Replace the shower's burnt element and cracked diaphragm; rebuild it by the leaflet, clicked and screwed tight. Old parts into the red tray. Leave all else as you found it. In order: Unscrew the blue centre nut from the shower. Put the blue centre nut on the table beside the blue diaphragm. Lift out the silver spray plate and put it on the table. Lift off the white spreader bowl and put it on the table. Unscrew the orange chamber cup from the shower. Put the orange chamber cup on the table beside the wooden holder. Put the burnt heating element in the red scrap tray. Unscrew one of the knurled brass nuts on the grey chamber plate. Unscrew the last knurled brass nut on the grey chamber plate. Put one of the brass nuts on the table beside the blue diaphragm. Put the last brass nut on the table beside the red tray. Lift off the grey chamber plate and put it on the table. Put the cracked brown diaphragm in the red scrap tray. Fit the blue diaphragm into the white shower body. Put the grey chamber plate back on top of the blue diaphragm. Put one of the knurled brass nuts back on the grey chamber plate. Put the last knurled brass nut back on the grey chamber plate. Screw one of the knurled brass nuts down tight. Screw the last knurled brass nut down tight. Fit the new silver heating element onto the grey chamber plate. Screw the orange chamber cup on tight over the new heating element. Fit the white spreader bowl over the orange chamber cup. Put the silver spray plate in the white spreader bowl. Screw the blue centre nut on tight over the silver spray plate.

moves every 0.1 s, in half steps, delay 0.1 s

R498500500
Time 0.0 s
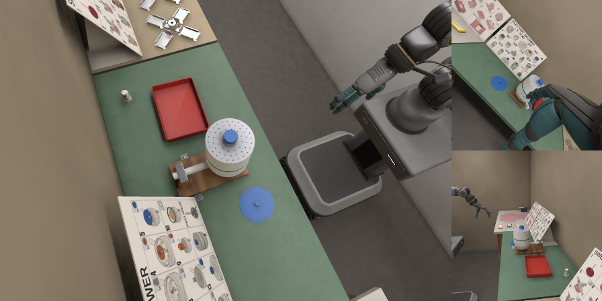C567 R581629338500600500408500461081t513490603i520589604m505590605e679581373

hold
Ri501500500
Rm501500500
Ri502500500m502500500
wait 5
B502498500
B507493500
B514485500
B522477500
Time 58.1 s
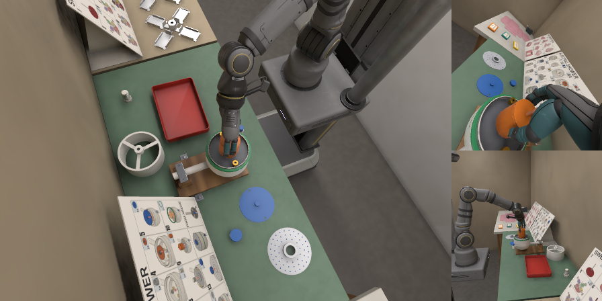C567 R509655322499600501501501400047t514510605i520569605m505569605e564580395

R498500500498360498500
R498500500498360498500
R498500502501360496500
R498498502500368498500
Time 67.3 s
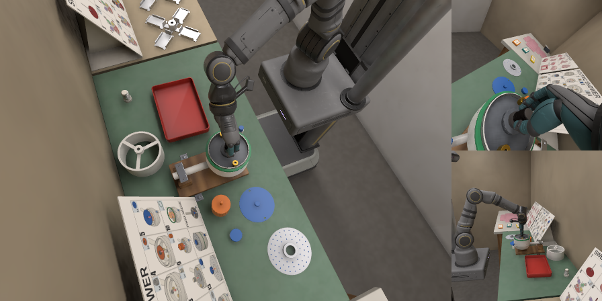C567 R509660321500600500523500403019t513523605i520553606m505555605e557583390

Rt503525490i498488495m500489495
Ri498487496m500488495
R498494500498500500500
R498492500m499488495
R500490500
R500486500
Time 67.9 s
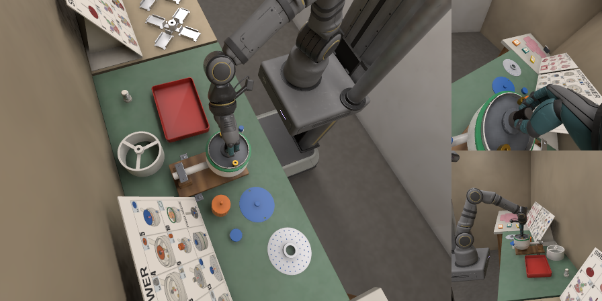C567 R509660322500600500523500403016t513525604i521552605m506554605e557583390

R500484502
R498470502
R493456505500502500500
R475452523500508500500
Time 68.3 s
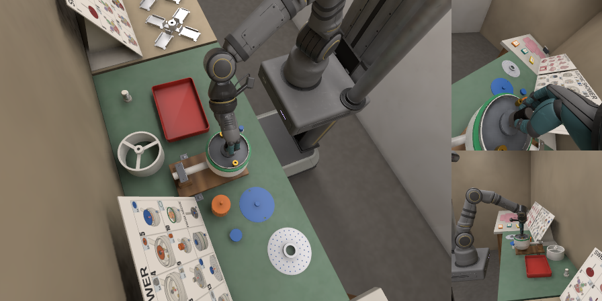C567 R509658321500600499523500403016t513525604i521552606m505554605e558582391

R452464542500516500500
R424492568500526498500
R406518584500532500500
R397546593500536500500
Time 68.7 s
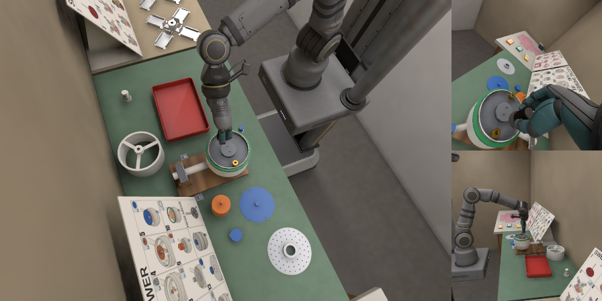C567 R502651328500600499514499401016t513525604i521552606m505554605e559582393

R399562591500536500500e459514488
R406578586502534500500
R413588579502530500500
R429594565502524500500
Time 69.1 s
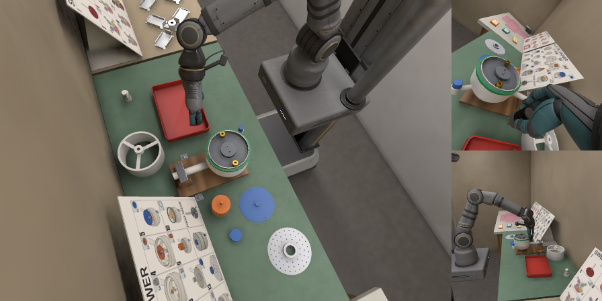C567 R484661344501600499493499400016t513525604i521552606m505554605e551584392

R445592549500518500500
R470578528500512502500
R484560516
R495534505
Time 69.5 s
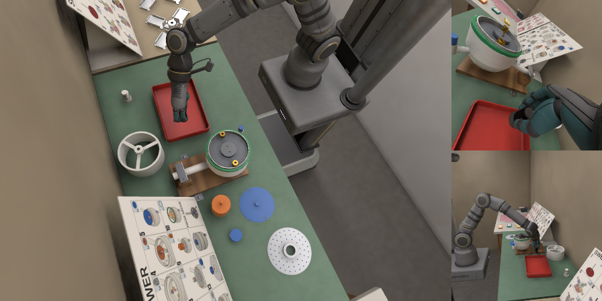C567 R473677354501600500480500402016t513525604i521552606m505554605e541590390

R498516502
hold
hold
hold
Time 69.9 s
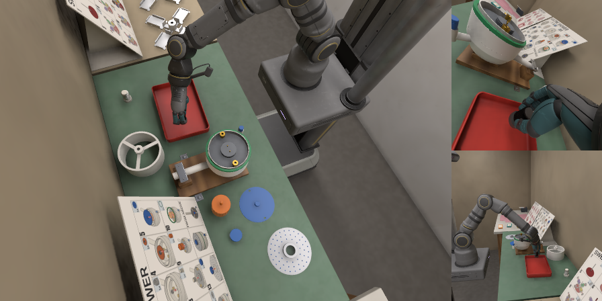C567 R472682354500600500479500402016t513525604i521552606m505554605e539591389

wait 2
R502522502
R504546503
R504558503
R500550500
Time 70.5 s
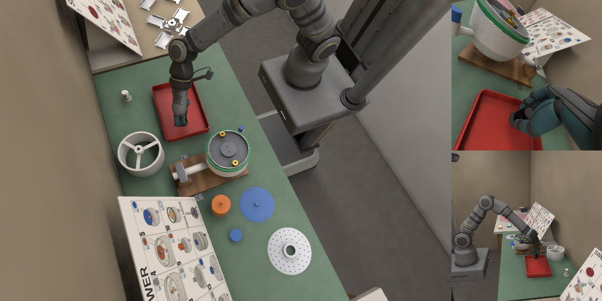C567 R473687354500600500479500402016t513525604i521552606m505554605e537592389

R500530500
hold
hold
hold
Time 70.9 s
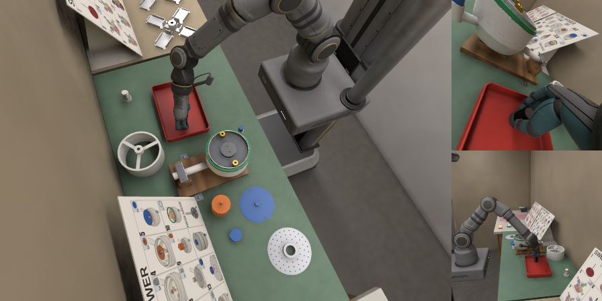C567 R473692354500600500479500402016t513525604i521553606m505554605e534594388

Rt501518494i498490497m500491497
R500500502t500506498i499497499m500497499
Rt500499500i500501500m500501500
Rt500499500i500501500m500501500
Rt500499500i500502500m500502500
Rt500498500i500502500m500502500
Rt500495500i500507500m500506500
R500496500t500493500i500508500m500507500
R500482500t500495500m500505500
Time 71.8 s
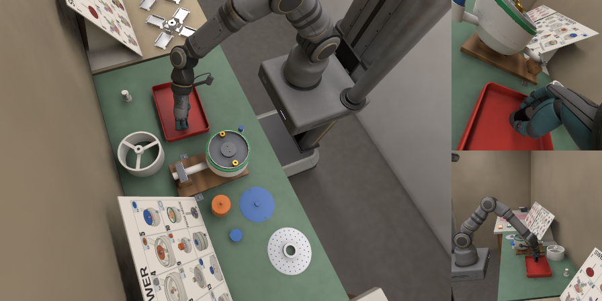C567 R473692354500600500479500402024t513521604i521557606m505558605e534594388

R500466500i499502499m500501500
R500454500
R500454500
R500468500
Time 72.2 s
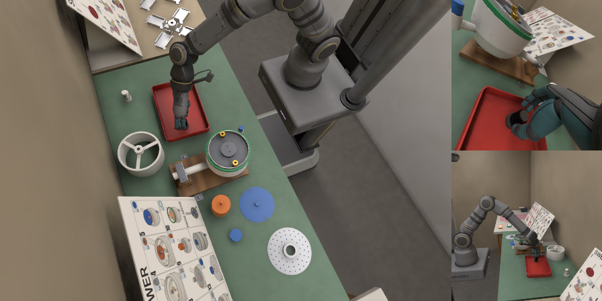C567 R473687354500600500479500402033t513516604i520562605m505563605e537592389

R498484502
hold
hold
R500500500
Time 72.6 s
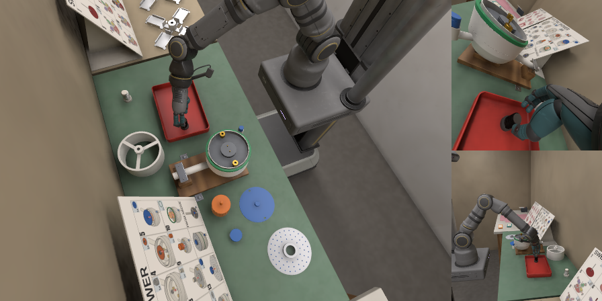C567 R473683354500600500479500402033t513516604i520562605m505562605e539591390

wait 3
R500500500
hold
hold
Rt500499501i500502501
Rt500493501i499508502m500492496
Rt499484501i496517501m499481483
Rt500478499i496522499m500476467
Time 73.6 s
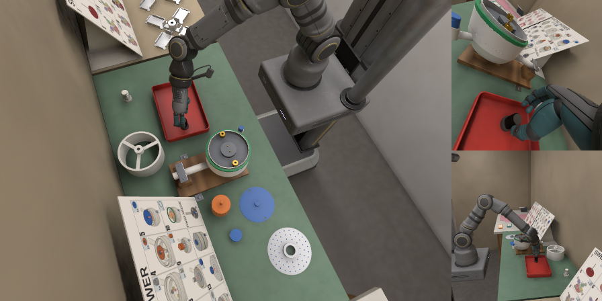C567 R473683354500600500479500402038t513512605i519568607m505557603e539591389

Rt500480498i495518497m501484464
Ri496510497
Rm500498491
Rm500500496
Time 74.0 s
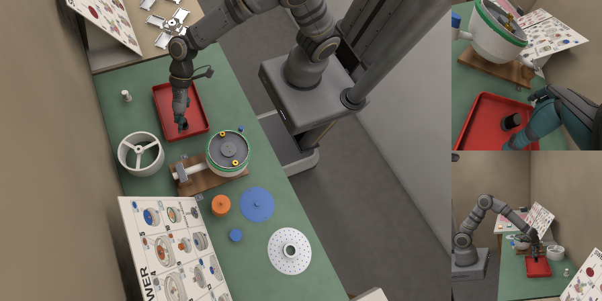C567 R473683354500600500479500402059t513490604i514587605m505537565e539591389

Rm500500498
hold
R500490500t500505501i500494501
R500472500t500510501i500489501
R509454495496498499500t500514501i500488500
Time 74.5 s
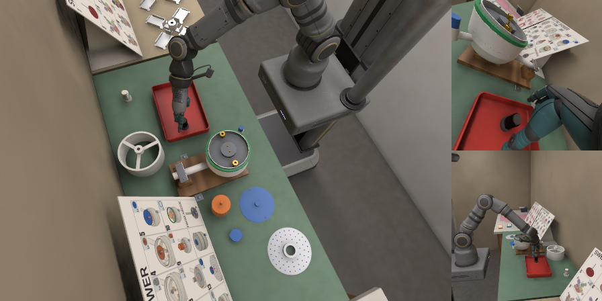C567 R473682354500600500479500402054t513493604i513583606m505537562e539591390

R522442487490494499500t500512500
R535440479484490498500t500511500i500493499
R546444474478486497500t500501500i500499500
R550452470476484499500t500508500i500491500m500500499
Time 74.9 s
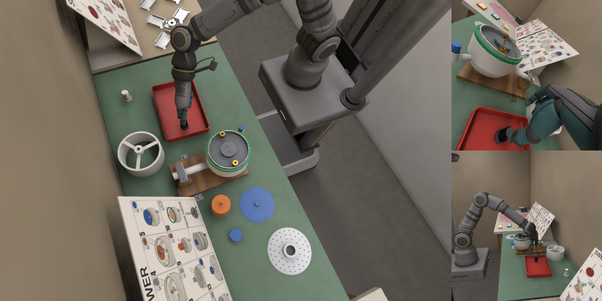C567 R477672351500600493483494402034t513507605i513571605m505537562e544588392

R555458467472484498500t500501500i500498500m501500500
R557462465472482500500t500503500i500496500m500500501
R561468464470482500500i500498500m500500501
R563474464469482502500t501511499i501488499m500500499
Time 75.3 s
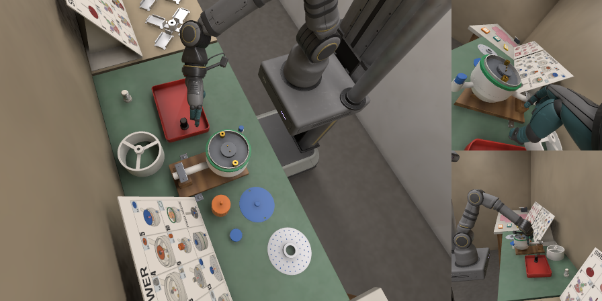C567 R488665345502597477493477403029t513510605i513567605m505537563e549584395

R563480464469482502500t500501500i500499500m500500499
R561492464469482502500t500501500
R559510466471482502500
R546528472477488503500
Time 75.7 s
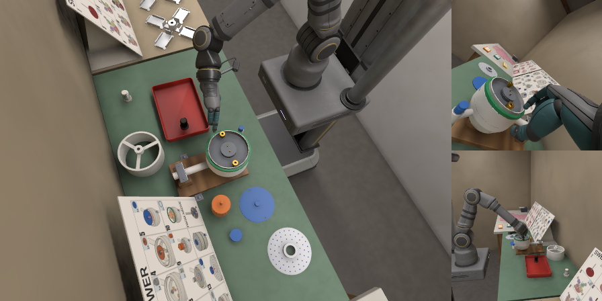C567 R499662337504591459504459409024t513513605i513564605m505537562e553583396

R526538485486492502500
R509534495
R500522500
hold
